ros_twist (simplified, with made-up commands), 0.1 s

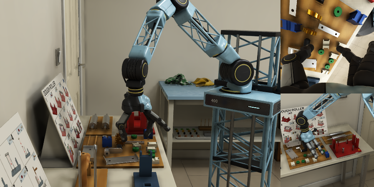R 703 -141 930, -12 -4 -99, -87 49 9, 74, tips 0 -56 176, 30 125 157, 0 41 178, -30 124 157. Base. Camera 1805 712 1404, -78 -59 -21, -61 79 2

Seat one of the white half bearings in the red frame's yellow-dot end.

twist: {linear: {x: -0.001, y: 0.000, z: -0.009}, angular: {x: -0.12, y: -0.01, z: 0.04}}
gripper: {position: 0.055}
thumb: {thumb_x: 0.000, thumb_y: 0.024, thumb_z: 0.000}
index: {index_x: 0.000, index_y: 0.000, index_z: 0.000}
middle: {middle_x: 0.000, middle_y: -0.043, middle_z: 0.001}
ring: {ring_x: 0.000, ring_y: 0.000, ring_z: 0.000}
cmd_vel: {linear: {x: 0.000, y: 0.000}, angular: {z: 0.00}}
